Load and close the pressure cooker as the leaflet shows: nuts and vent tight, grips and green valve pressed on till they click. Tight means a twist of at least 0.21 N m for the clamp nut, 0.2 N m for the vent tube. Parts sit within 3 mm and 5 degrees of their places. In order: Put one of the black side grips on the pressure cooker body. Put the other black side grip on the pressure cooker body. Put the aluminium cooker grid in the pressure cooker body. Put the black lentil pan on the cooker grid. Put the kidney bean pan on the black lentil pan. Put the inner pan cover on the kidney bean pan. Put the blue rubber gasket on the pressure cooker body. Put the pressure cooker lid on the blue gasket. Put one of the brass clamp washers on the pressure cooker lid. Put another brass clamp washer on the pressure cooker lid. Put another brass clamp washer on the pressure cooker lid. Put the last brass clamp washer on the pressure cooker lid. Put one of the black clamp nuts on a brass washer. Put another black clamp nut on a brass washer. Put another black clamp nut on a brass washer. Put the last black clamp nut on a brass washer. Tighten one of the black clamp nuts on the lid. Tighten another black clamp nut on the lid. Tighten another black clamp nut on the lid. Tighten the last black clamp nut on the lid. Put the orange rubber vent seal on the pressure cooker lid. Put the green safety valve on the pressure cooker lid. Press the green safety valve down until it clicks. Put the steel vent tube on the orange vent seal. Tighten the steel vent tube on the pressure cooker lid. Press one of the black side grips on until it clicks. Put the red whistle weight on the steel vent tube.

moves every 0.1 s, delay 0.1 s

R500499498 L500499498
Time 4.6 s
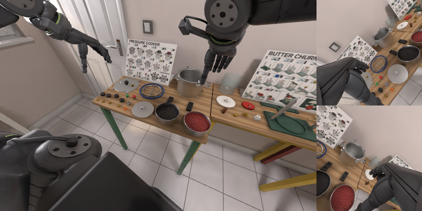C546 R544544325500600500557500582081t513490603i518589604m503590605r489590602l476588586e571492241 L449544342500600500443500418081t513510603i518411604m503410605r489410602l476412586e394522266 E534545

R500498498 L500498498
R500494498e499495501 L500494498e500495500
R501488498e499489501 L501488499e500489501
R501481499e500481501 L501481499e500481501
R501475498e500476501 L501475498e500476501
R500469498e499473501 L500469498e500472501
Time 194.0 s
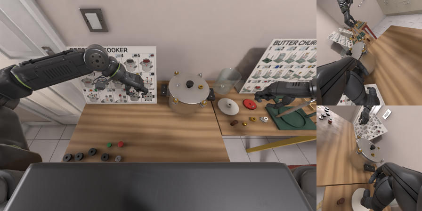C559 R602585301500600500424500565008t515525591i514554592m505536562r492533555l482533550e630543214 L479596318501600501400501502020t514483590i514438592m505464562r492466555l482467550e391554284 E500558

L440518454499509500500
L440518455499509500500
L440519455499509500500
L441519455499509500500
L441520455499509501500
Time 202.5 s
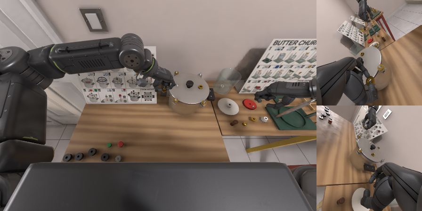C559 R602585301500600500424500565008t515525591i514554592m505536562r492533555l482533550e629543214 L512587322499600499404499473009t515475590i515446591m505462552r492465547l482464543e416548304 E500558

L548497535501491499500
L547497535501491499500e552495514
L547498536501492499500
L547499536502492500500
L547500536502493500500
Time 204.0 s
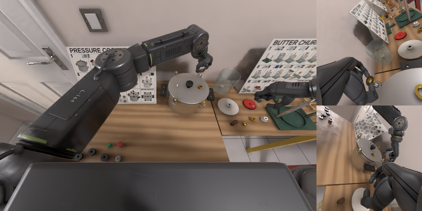C559 R602585301500600500424500565008t515525591i514554592m505536562r492533555l482533550e629543214 L560594357500600499413500451009t515475590i515446591m505462552r491464547l481464543e475552308 E500558

hold
hold
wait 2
L498499498
hold
hold
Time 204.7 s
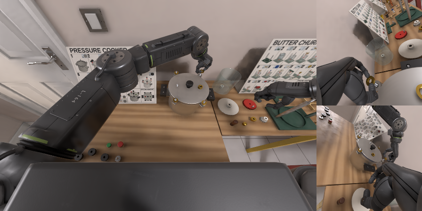C559 R602585301500600500424500565008t515525591i514554592m505536562r492533555l482533550e629543214 L560595357500600500413500451009t515475590i515446591m505462552r491464547l481464543e475552308 E500558

hold
L497502499
L497505498500499500500
L496508498
L497507498
L498507499
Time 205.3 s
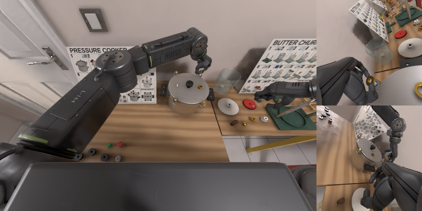C559 R602585301500600500424500565008t515525591i514554592m505536562r492533555l482533550e629543214 L560596357500600500413500451009t515475590i515446591m505462552r491464547l481464543e474553308 E500558

L499506499
L499507498
L499506498t501492497i501507497
Lt500497499i500503499
Lt500501500i500499500
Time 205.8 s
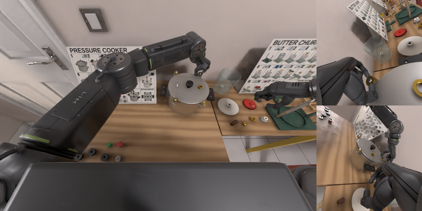C559 R602585301500600500424500565008t515525591i514554592m505536562r492533555l482533550e629543214 L559599357500600500413500450009t515475590i515446591m505462552r491464547l481464543e474555308 E500558

L499500499t500502500
Lt500503500i500498500
Lt500503500i500497500
Lt499504500i499496500m500501502r500500501l500500501
Li499496500m500501505r500501503l500501502
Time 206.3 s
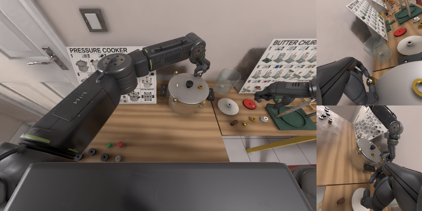C559 R602585301500600500424500565008t515525591i514554592m505536562r492533555l482533550e629543214 L560600357500600500413500450013t515478590i515444591m505462552r491464547l481464543e474555308 E500558

Lr500502506l501502505
Lt500501500m500500505r500501504l500501503
Lt500501500m500500505l501501504
Lr500500502l501501503
hold
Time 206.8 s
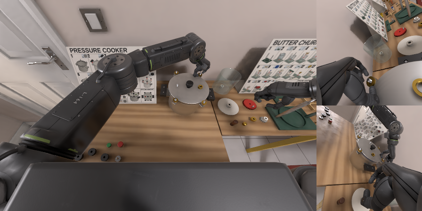C559 R602585301500600500424500565008t515525591i514554592m505536562r492533555l482533550e629543214 L560600357500600500413500450017t514481590i514440591m505463560r491465552l482466547e475555308 E500558

Lm500501501l500500501
Lr500500502l500500501
Lm500500501
hold
L499496498
L499490498e502492500
L499484498
L498481499
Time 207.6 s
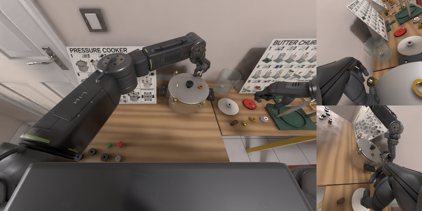C559 R602585301500600500424500565008t515525591i514554592m505536562r492533555l482533550e629543214 L560599357500600500413500450018t514481590i514440591m505463563r491466555l482467550e474554308 E500558

L498483499
hold
L499494498
hold
hold
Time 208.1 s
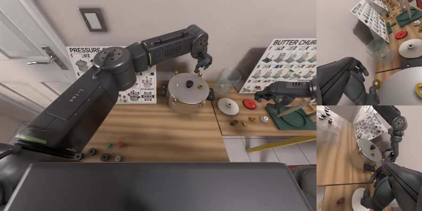C559 R602585301500600500424500565008t515525591i514554592m505536562r492533555l482533550e629543214 L559594357500600500413500450018t514481590i514440591m505463563r491466555l482467550e474551308 E500558

hold
Li500500501
Lt500502503i500497505m500500503
Lt500509511i501488512m499496519
Lt500520513i501478512m499481535
Lt500524509i505480507m498454536
Lt499519503i505485501m499456522
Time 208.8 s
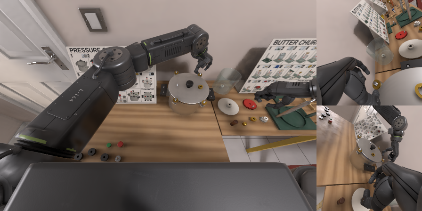C559 R602585301500600500424500565008t515525591i514554592m505536562r492533555l482533550e629543214 L560593357500600500413500450036t514491601i514426603m504459583r491466555l482467550e474551308 E500558

Li504493499m502467506
Lt499504499m502485500
Li501500500
hold
L498498498t500498501i501500500m500502500
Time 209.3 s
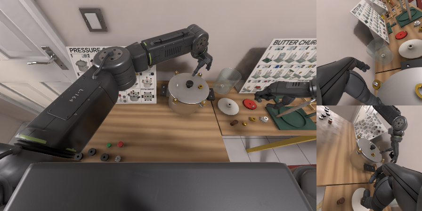C559 R602585301500600500424500565008t515525591i514554592m505536562r492533555l482533550e629543214 L560593357500600500413500450081t513510603i519413605m505410605r491466555l482467550e474551308 E500558

L492492495t500495502i500502501m500503501
L483485491t500499500m500502500
L471479484500499500500t500499500i500499500
L459477479t500493502i500503501m500504500r500500499l500500499
L448480473499498500500t500496501i500501500m500502500r500501500l501500500e436483507
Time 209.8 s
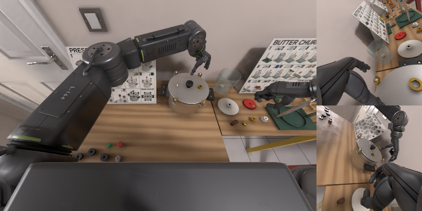C559 R602585301500600500424500565008t515525591i514554592m505536562r492533555l482533550e629543214 L554589354500600500413500450081t513507604i520414605m505413605r491466555l482467550e468549310 E500558

L439484470499497500500t500495500i500503500m500505500
L434490468499497501500i500501499m500505500
L431494467499497501500t499498499i500502499m500505500
L430498467499497501500t499497500i500503498m500505500
L430500468499497501500i500495499m500502500
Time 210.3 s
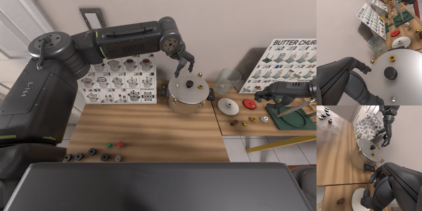C559 R602585301500600500424500565008t515525591i514554592m505536562r492533555l482533550e629543214 L531584343500600501415501447067t513500604i519422607m505420605r491466555l483467550e441544311 E500558

L429501469499496501500t500490501i500497499m500505500r500500499l500500499e432499477
L429502471498496501500t500496500i501497499r500500501l499500500e434499472
L428503472498496501500i500506499m500505500r500500501
L428504473498496500500t500499499i500508499m500505500
L428504475499496500500i500509499m500505500l501500500
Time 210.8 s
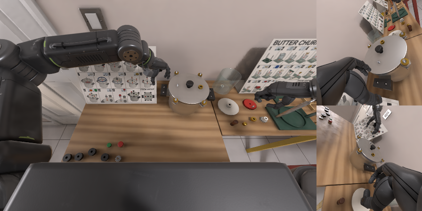C559 R602585301500600500424500565008t515525591i514554592m505536562r492533555l482533550e629543214 L503585332500600501418501442057t512494605i520423606m505427605r491467556l481467550e413544302 E500558

L427505476499496500500t500497500i500503500m500505500
L427505478499496501500t500496500i500505500m500503500
L426506479499495501500t500495500i500502500r500500499e450505438
L426507481499495501500t500499500i500501500e454505433
L426508482499495501500t500497500i500501500m500502500e460506430
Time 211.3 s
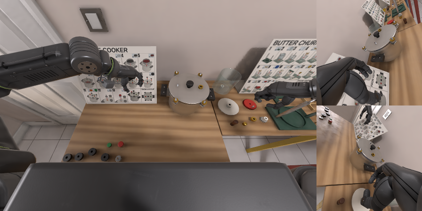C559 R602585301500600500424500565008t515525591i514554592m505536562r492533555l482533550e630543214 L475587324500600501422501437045t512489604i520431605m505432605r491466555l482467550e389547282 E500558

L426510481499496501500t501500500m501500500e466507426
L427511480499496501500t501500500m500499500
L428512478499496500500t500501500m500499500
L430513475500495500500
L432515470500495501500
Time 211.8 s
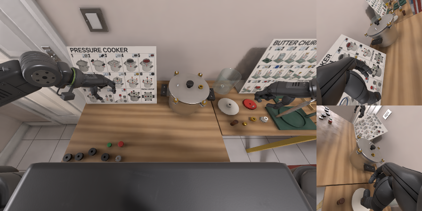C559 R602585301500600500424500565008t515525591i514554592m505536562r492533555l482533550e630543214 L446591317500600500426500433045t513489604i520432605m505432605r491467555l482467550e376549253 E500558

L434516465500495501500
L438518460499496501500
Re500499500 L442519455499496501500e511503424
L447521451499496501500
L451522447500496500500
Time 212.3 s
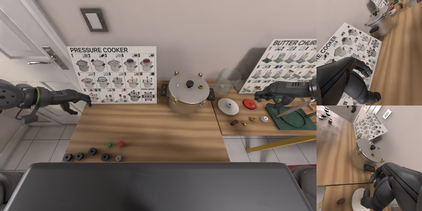C559 R602585301500600500424500565008t515525591i514554592m505536562r492533555l482533550e630543215 L421598303500600500430500429045t513489604i520432605m505432605r491467555l482467550e375550223 E500558

L457523443500497500500
L463525439500497500500e535502431
L470527436499497501500e538502437
L476530436499497500500e542503440
L483533441e539503451
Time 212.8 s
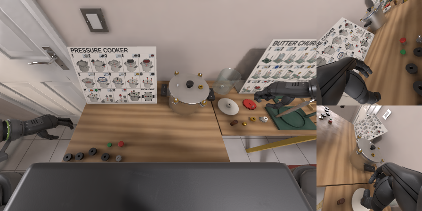C559 R602585301500600500424500565008t515525591i514554592m505536562r492533555l482533550e630543215 L406608280500600501433500425045t513489604i520432605m505432605r491467555l482467550e386551194 E500558

L489534449499498500500e532496465
L493534462e520491478
L496530474e508487493
L498521485e501488500
hold
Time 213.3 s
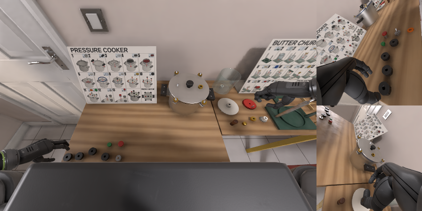C559 R602585301500600500424500565008t515525591i514554592m505536562r492533555l482533550e630543215 L402620264500600500435500424045t513489604i520432605m505432605r491467555l482467550e397550181 E500558

hold
hold
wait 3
L500501501
L500501502
hold
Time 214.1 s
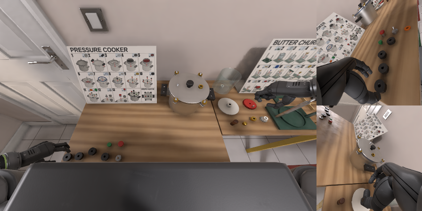C559 R602584301500600500424500565008t515525591i514554592m505536562r492533555l482533550e630543215 L401622262500600500435500424045t513489604i520432605m505432605r491467555l482467550e397548181 E500558

L500500501
hold
hold
L500507499e496495504
L500515499e492493508
L500521499e488491513
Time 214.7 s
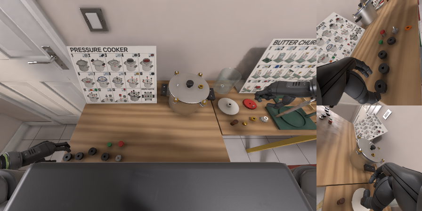C559 R602584301500600500424500565008t515525591i514554592m505536562r492533555l482533550e630543215 L402622263500600500435500424045t513489604i520432605m505432605r491467555l482467550e396548181 E500558

L500523499e487493515
L500519499e489494513
L499514499
L500508500
hold
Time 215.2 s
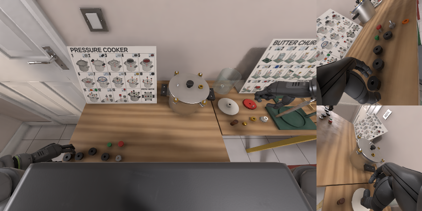C559 R602585301500600500424500565008t515525591i514554592m505536562r492533555l482533550e630543215 L402630262500600500435500424045t513489604i520432605m505432605r491467555l482467550e392545186 E500558

L500501500
Lt500497500i500503500m500503500
Lt500492500i500508500m500509500
Lt500488500i500512500m500512500
Lt500498500i500501500m500501500
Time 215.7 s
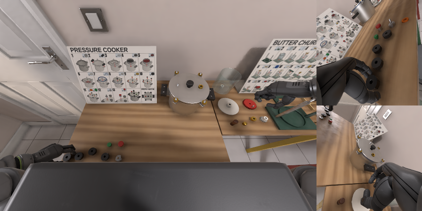C559 R602585301500600500424500565008t515525591i514554592m505536562r492533555l482533550e630543215 L402631262500600500435500424039t513486605i520435606m505435605r491467555l482467550e392545187 E500558

Lt500493499i500503499m500503499l500500499
Lt501488497i500505498m500505498r500500498l500500498
Lt501484496i499509498m500508497
Lm500507498r500500497l501500498
Lt501487497l501500498
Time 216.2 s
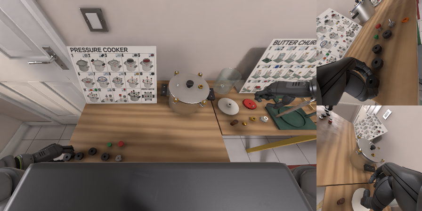C559 R602585301500600500424500565008t515525591i514554592m505536562r492533555l482533550e630543215 L402631262500600500435500424026t513479604i520440605m505441605r491467554l482467548e392545187 E500558

Lr500500498
Lr500500498l500500498
Lr500500498
hold
L501496501r500499498l500499498
L502490503
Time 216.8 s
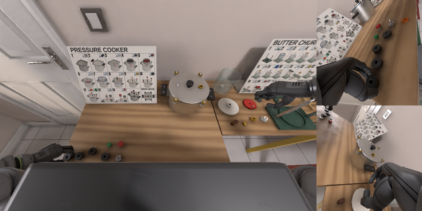C559 R602585301500600500424500565008t515525591i514554592m505536562r492533555l482533550e630543215 L402631262500600500435500424026t513479604i520441605m506442605r492467550l482467545e392545187 E500558

L507486509
L515484518
L525487529r500499499l500499499
L534492538500499500500
L542497545e468497553
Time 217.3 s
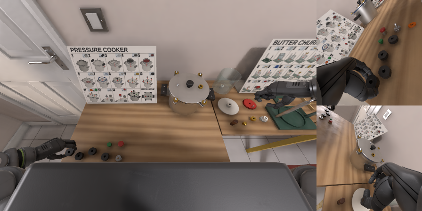C559 R602585301500600500424500565008t515525591i514554592m505536562r492533555l482533550e630543215 L406626268499600500435499424026t513479604i520441605m506442605r492465548l482465543e389542190 E500558

L548499549501498499500e468507560
L552499551r500499499e471521562
L554499552501498499500
L554498552501498500500
L554498551501497500500
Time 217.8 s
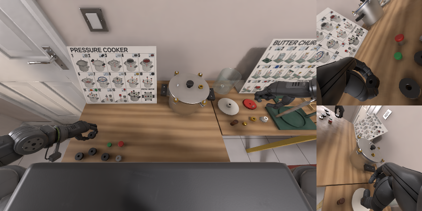C559 R602585301500600500424500565008t515525591i514554592m505536562r492533555l482533550e630543215 L426626287500600499436499423026t513479604i520441605m506442605r492464547l482465543e377546212 E500558

L556498549502497500500
L558498546502497500500
L559498544502497500500
L560498542501497500500
L559496540501497500500e526508588
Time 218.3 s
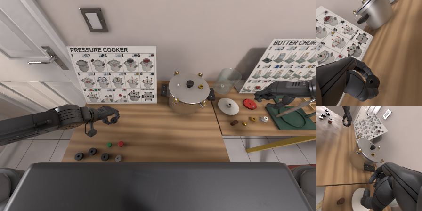C559 R602585301500600500424500565008t515525591i514554592m505536562r492533555l482533550e630543215 L449626306500600499439500421026t513479604i520441605m506442605r492464547l482465543e375555246 E500558

L559492538501497500500
L558485535501497500500
L557478534501497500500
L556472535501497500500
L555468536501497500500e546488556
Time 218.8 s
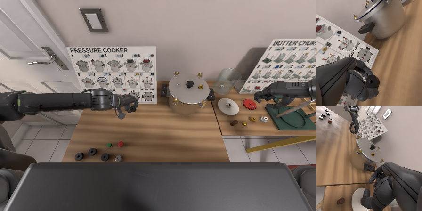C559 R602585301500600500424500565008t515525591i514554592m505536562r492533555l482533550e630543214 L472621321500600499442500418026t513479604i520441605m506442605r492464547l482465543e387558278 E500558

L553465537501497500500e549483551
L552463537501497500500
L551462536501497500500
L551461534
L551461534501498499500
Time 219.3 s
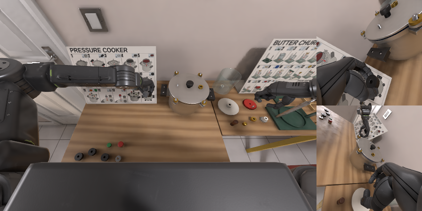C559 R602585301500600500424500565008t515525591i514554592m505536562r492533555l482533550e629543214 L493608335499600500446499416026t513479604i520441605m506442605r492464547l482465543e405552298 E500558

L550462535501498499500
L550464537e556480523
L551466539501498500500e558483520
L549470539501498500500e558485516
L546474537
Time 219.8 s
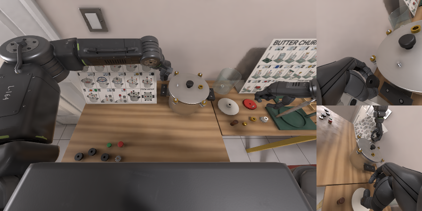C559 R602585301500600500424500565008t515525591i514554592m505536562r492533555l482533550e629543214 L514594350499600499448499415026t513479604i520441605m506442605r492464547l482465543e427544308 E500558

L538483531t502486496m499506498
L528492523501499499500
L517499515
L508502508
hold
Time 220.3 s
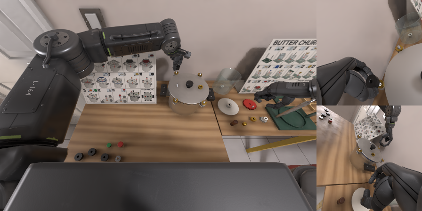C559 R602585301500600500424500565008t515525591i514554592m505536562r492533555l482533550e629543214 L528589360500600499449499414026t513479604i519440605m505442605r492464547l482465543e444542312 E500558

hold
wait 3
L498499499
L498499498
hold
L498499498
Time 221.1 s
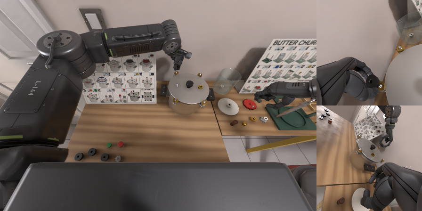C559 R602585301500600500424500565008t515525591i514554592m505536562r492533555l482533550e629543214 L528589361500600500449500414026t513479604i519440605m505442605r492464547l482465543e446543312 E500558

hold
hold
L500503498
L500507497
L500509496t500487497
L500509497
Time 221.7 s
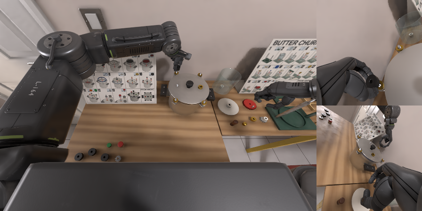C559 R602585301500600500424500565008t515525591i514554592m505536562r492533555l482533550e629543214 L528590361500600500449500414026t513479604i519440605m505442605r492464547l482465543e445543312 E500558

L499507498
L499506499
L499504499
hold
hold
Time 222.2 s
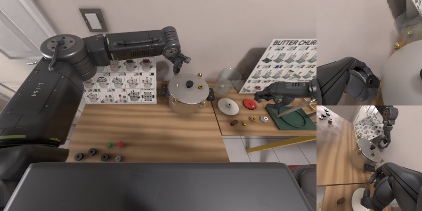C559 R602585301500600500424500565008t515525591i514554592m505536562r492533555l482533550e629543214 L528593360500600500449500414026t512479604i519441605m505442605r492464547l482465543e445545312 E500558

hold
L498500499500502500500
L499500499500507500500
L498500499500526501500
L498500499500547501500
L498500500500563500500
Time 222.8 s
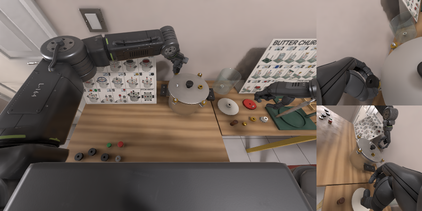C559 R602585301500600500424500565008t515525591i514554592m505536562r492533555l482533550e629543214 L528593360499600500438499422026t512479604i519440605m504442605r492464547l482465543e445546312 E500558

L498500500500571499500
L499500501500573499500
L499500500499571498500e556511499
L499500499499553498500
hold
